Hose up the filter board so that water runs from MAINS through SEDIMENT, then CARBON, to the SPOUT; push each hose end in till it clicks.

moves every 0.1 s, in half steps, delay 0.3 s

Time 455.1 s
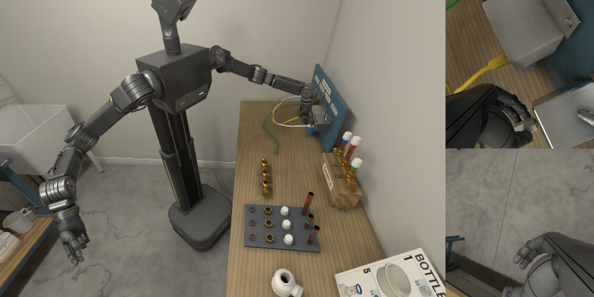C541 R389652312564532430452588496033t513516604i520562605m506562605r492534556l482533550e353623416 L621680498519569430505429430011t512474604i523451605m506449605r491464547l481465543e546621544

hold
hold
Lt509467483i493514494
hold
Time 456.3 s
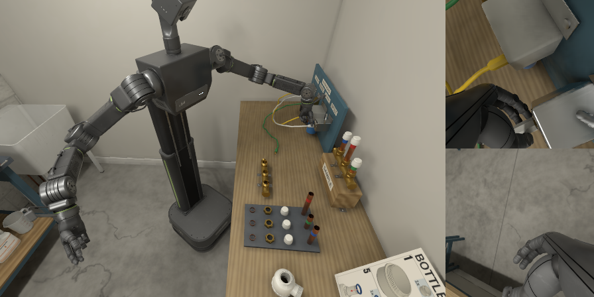C541 R389652312564532430452588496033t513516604i520562605m506562605r492534556l482533550e353623416 L621681498519570431505429430015t511477604i526450605m506447606r491464547l481465543e547620544

L485506482500508502500t500499500i495495500m499498499r500500504l501502504
L490504487t500498500i496499500r500501504l500501503
L493502495i497501500m499500500r500501506l501501505
L498500500498502500500
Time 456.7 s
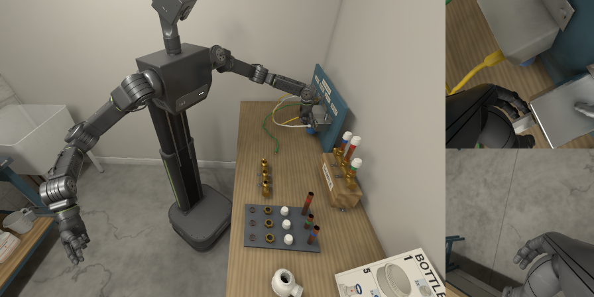C541 R389652312564532430452588496033t513516604i520562605m506562605r492534556l482533550e353623416 L620682495516570430503429430023t512480604i524444605m506444606r491465548l481465543e547620543

Lt500496500i499503500m500504500r500501504l501501503
Lt500495500i499504500m500505500r500500502
Lm500505500
Lt500496500i500504500m500505500
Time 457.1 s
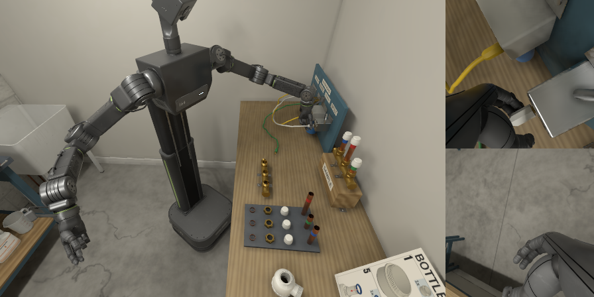C541 R389652312564532430452588496033t513516604i520562605m506562605r492534556l482533550e353623416 L619682494514570430502429430021t512478604i521444605m505444605r491466554l482467549e547620543

Lt500496500i500504500m500505500
Lt500496500i500504500m500505500
Lt500496500i500504500m500505500
Lt500496500i500499500m500505500
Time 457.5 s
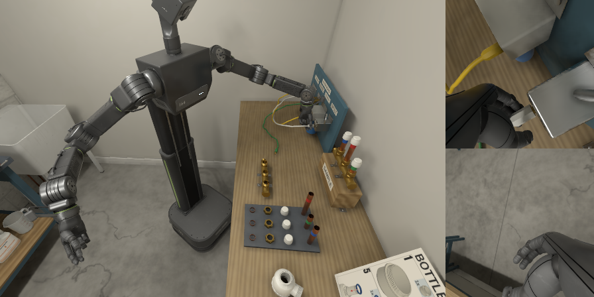C541 R389652312564532430452588496033t513516604i520562605m506562605r492534556l482533550e353623416 L619682494514569429502428430010t513472604i520449605m505450605r491466555l482467550e547620543

Lt500496500m500504500
Lt500496500
Lt500497499i500502500m500502499
Lt502484493i498510497m499509495r500500499l500500499
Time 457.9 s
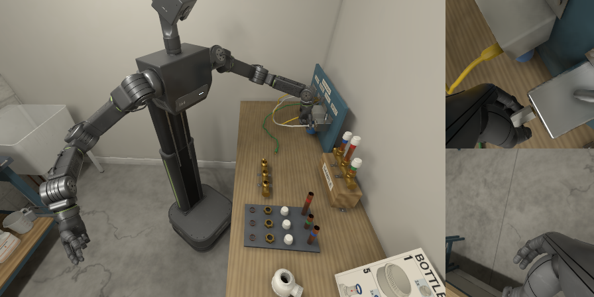C541 R389652312564532430452588496033t513516604i520562605m506562605r492534556l482533550e353623416 L619682494514569429502428430002t513468604i520450605m505456606r491466555l482467550e547620543

Lt504469481i497518492m498516489r500500497l500500498
Lt507460467i495524487m497522483l501500498
Lt507463469m498518486l501500498
Lt506465471i494519490m498513490r500500498l501499498
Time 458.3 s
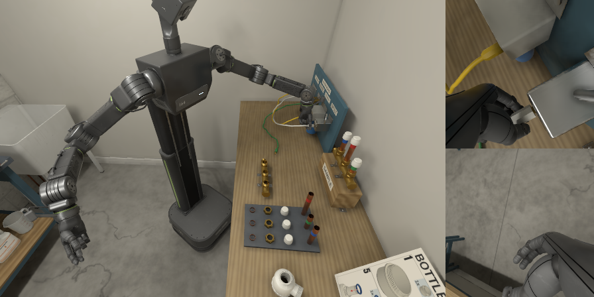C541 R389652312564532430452588496033t513516604i520562605m506562605r492534556l482533550e353623416 L619682494514569429502428430000t514461602i521453604m505462603r491466554l482467549e547620543

Lt507466472i495520489r500500498
Ll500500498
L501498504500500502500r500500498l500500498
L505496503501502506500
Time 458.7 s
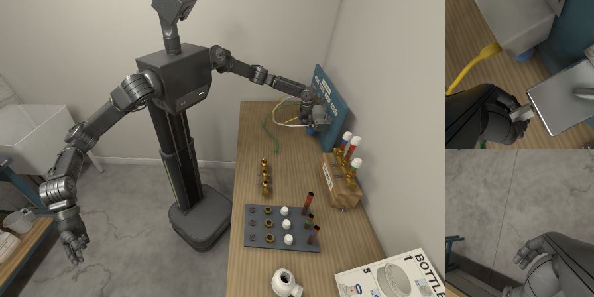C541 R389652312564532430452588496033t513516604i520562605m506562605r492534556l482533550e353623416 L619682493514569429502428430000t513458601i519454604m504466599r491465552l483467546e547621543

L510496502e515490482
L514496502r500500498l500499498e519488481
L520496501500500502500
L526498500
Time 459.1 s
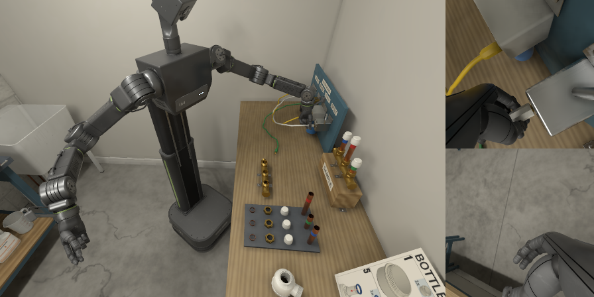C541 R388652312564532430452588496033t513516604i520562605m506562605r492534556l482533550e353623416 L619682493512570429503429430000t513458601i519454604m504466599r491465552l482467545e548620541

L530498500r500500498l500499499
L534498499
hold
Lr500499498
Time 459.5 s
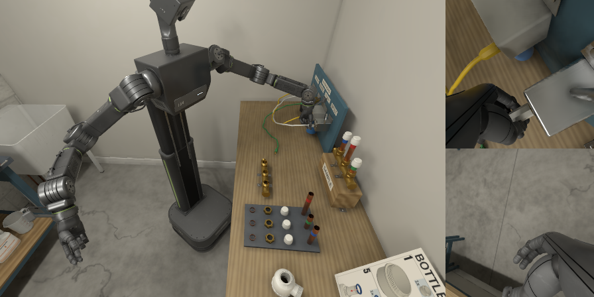C541 R387652312564532430452588496033t513516604i520562605m506562605r492534556l482533550e353623416 L619682493511570429503429430000t513457600i519454604m504466599r491464551l482466543e549620539

hold
Lm499512492r500500498
hold
hold
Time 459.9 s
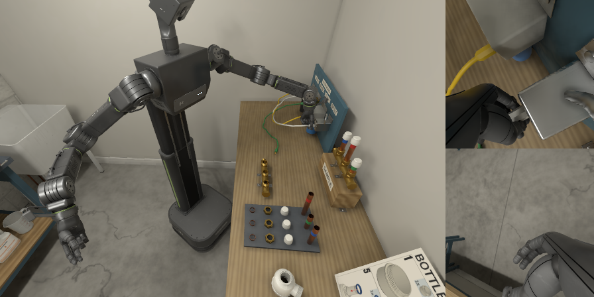C541 R388652312564532430452588496033t513516604i520562605m506562605r492534556l482533550e353623416 L621683493512570429504429430000t513457600i519454604m504466599r491462550l482465543e550620537

L515496504t507470477i497519491m499510494r500501499l500500501
L509496505t503487492i499507497m500497501r500501501l501501503
L501496506t500514503i501491501m501481505r500502503l501502506
L495496505t500526504i501485501m501476506r501504505l500501504
L493496507t499530504i501484501m501474506r500503505
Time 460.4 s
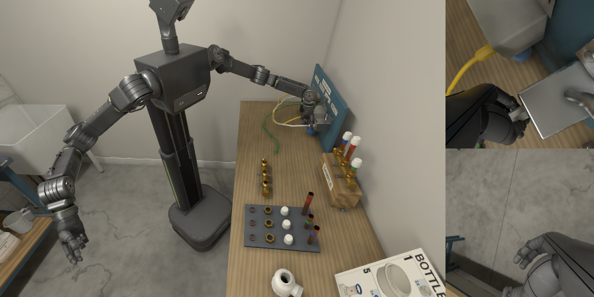C541 R388652312564532430452588496033t513516604i520562605m506562605r492534556l482533550e353623416 L621683493512570429503429430000t513457600i519454604m504466599r491462550l482465543e550620538

Lt499519502i500490500m501483502r500502504l500500501
Lt500506501i500497501m500493501l500500501
Li500501500l500500501
Lt500499500m500501500r500500499l500500501
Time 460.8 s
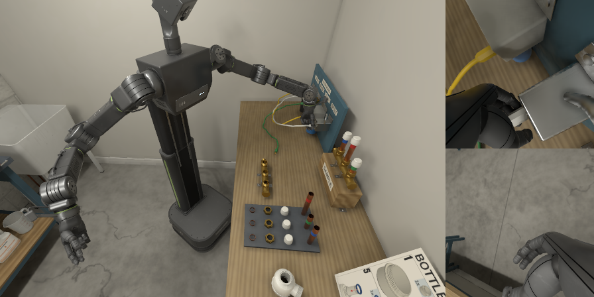C541 R389651312564532430452588496033t513516604i520562605m506562605r492534556l482533550e353623416 L621682493511570429503429430029t513481604i520438605m505442605r492466555l482466548e549619540

Lr500500499
hold
Ll501500501
L499494504
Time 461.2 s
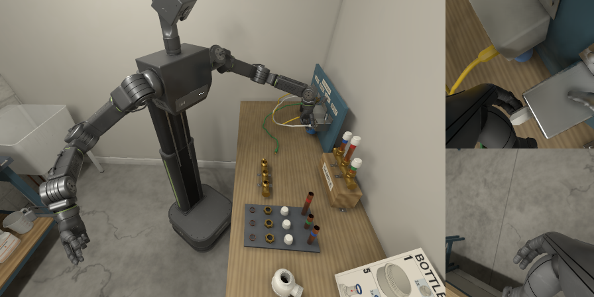C541 R389652312564532430452588496033t513516604i520562605m506562605r492534556l482533550e353623416 L620682493511570429503429430033t513484605i520438605m505438605r491466556l482467549e549619541

L498488512
L498474525e504474524
L495460537e500460540
L491440546e500444555
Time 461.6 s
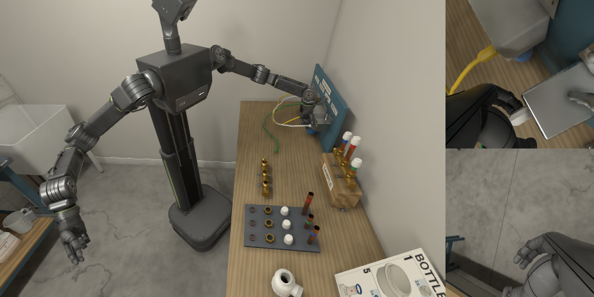C541 R389652312564532430452588496033t513516604i520562605m506562605r492534556l482533550e353623416 L620682494511570429503429430033t513484604i520438605m505438605r492467556l482467550e549619541

L482422545e497432563
L470406543501510494500e487418577
L457392537504526483500e477398586
L439392523504542473500
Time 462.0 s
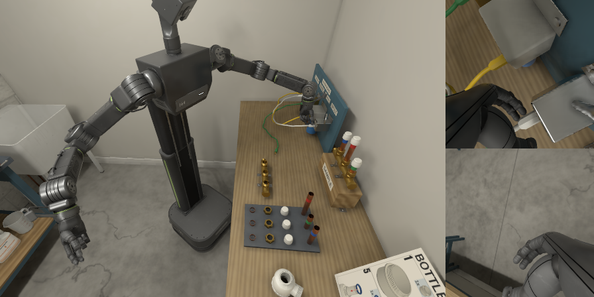C541 R389652312564532430452588496033t513516604i520562605m506562605r492534556l482533550e353623416 L619675499511570429503429430033t513484604i520438605m505438605r492467556l482467550e549611549

L420400508507550467500
L407424486509556464500
L400452466511558464500
L404486452511558466500
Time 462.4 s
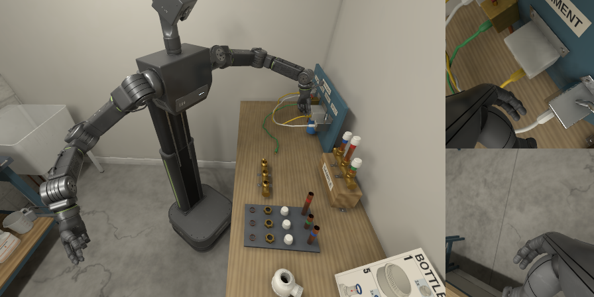C541 R389651312564532430452588496033t513516604i520562605m506562605r492534556l482533550e353623416 L613659504509570430487431429033t513484604i520438605m505438605r492467556l482467550e544593563

L413518446513558468500
L428542448514558470500
L441558454514558470500
L450566463516558469500
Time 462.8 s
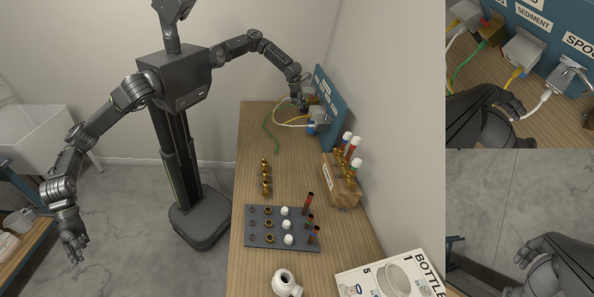C541 R388652312564532430452588496033t513516604i520562605m506562605r492534556l482533550e353623416 L597652499502574433452442434033t513484604i520438605m505438605r492467556l482467550e540579568

L455570472516558469500
L459572480518558469500
L462570488518558471500
L465570493518558471500
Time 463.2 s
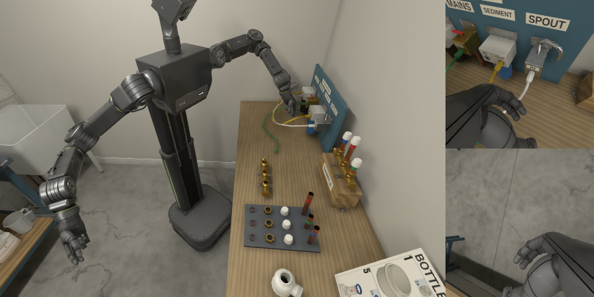C541 R389652312564532430452588496033t513516604i520562605m506562605r492534556l482533550e353623416 L588661492495580441424458450033t513484604i520438605m505438605r492467556l482467550e541584567

L467568497518558473500
L469568499518558473500
L471568498518560473500
L473568498516560473500
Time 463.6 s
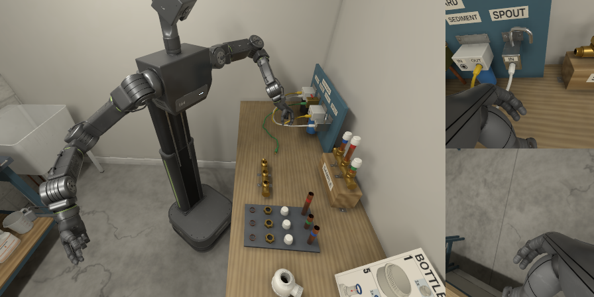C541 R389652312564532430452588496033t513516604i520562605m506562605r492534556l482533550e353623416 L581673490491587452406476475033t513484604i520438605m505438605r492467556l482467550e541591566

L475566496517560475500
L479566495517558475500
L483566492518558475500
L487566492517554477500
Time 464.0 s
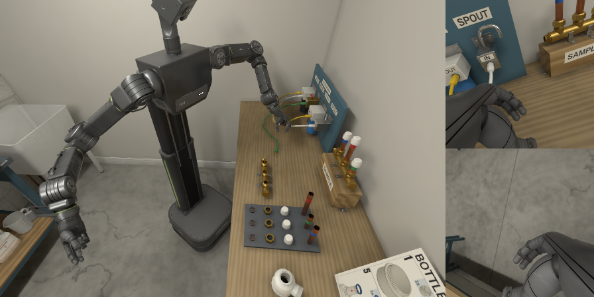C541 R389652312564532430452588496033t513516604i520562605m506562605r492534556l482533550e353623416 L577684490490593464401492506033t513484604i520438605m505438605r492467556l482467550e541598565

L488562490513544482500
L493548491508530489500
L495530495
hold
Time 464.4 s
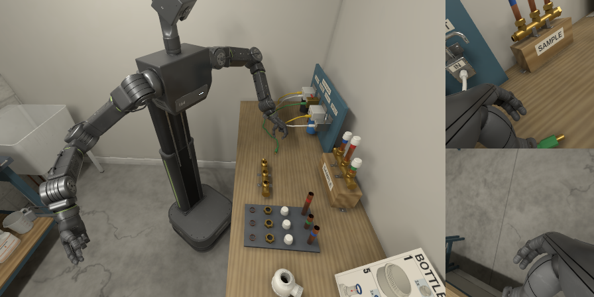C541 R389652312564532430452588496033t513516604i520562605m506562605r492534556l482533550e353623416 L574695489493597476407503537033t513484604i520438605m505438605r492467556l482467550e539607564

hold
hold
hold
L498520498500496500500
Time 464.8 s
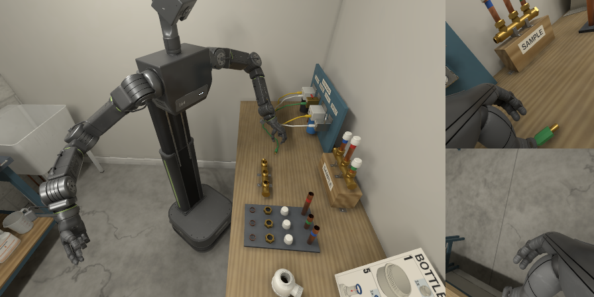C541 R389652312564532430452588496033t513516604i520562605m506562605r492534556l482533550e353623416 L574700488494598480411505546033t513484604i520438605m505438605r492467556l482467550e539610563

L497540494500492500500
L496564488500490500500
L496574486500490500500
L496566486
L497550490
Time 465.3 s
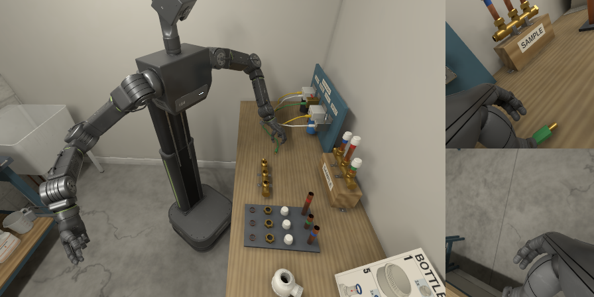C541 R389652312564532430452588496033t513516604i520562605m506562605r492534556l482533550e353623416 L574704488495598479410505544033t513484604i520438605m505438605r492467556l482467550e538615561

hold
L498512500
hold
Lt500498500i500502500m500502500
